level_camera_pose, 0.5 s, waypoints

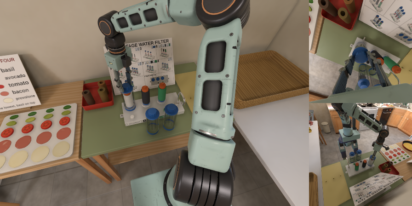R -143 494 509, 0 100 0, 56 0 83, 49. Base. Head -15 52. Camera 715, 0 78 62, 100 0 0
R464624377500600500556500583049 B500500500 E500500

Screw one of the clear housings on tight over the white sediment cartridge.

R464624377500600500452500588049 E500499
